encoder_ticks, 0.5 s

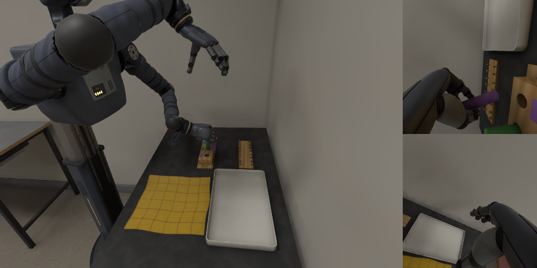R joints 108 10 -79 96 -108 99 -97, 506 54 524, 0 0 -100, 100 0 0, 96, tips 15 -12 123, 21 106 124, 4 106 125, -13 107 122, -28 104 102. L joints 11 45 -59 118 -34 -78 39, 450 266 124, 37 65 -67, -92 35 -17, 9, tips 15 -29 124, 15 -61 126, 7 -45 63, -10 -43 56, -22 -42 51. Torso joints 823. Camera 714 -588 685, -31 81 -50, 95 32 -7
3279,2163,1151,3139,822,3177,939,96,15,-12,123,21,106,124,4,106,125,-13,107,122,-28,104,102,2172,2565,1372,3385,1665,1158,2496,9,15,-29,124,15,-61,126,7,-45,63,-10,-43,56,-22,-42,51,823

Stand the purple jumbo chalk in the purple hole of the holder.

3279,2162,1151,3138,821,3177,939,96,15,-12,123,21,106,124,4,106,125,-13,107,122,-28,104,102,2170,2583,1304,3428,1664,1178,2358,0,16,-38,123,17,-51,123,7,-45,63,-10,-43,56,-21,-41,51,823
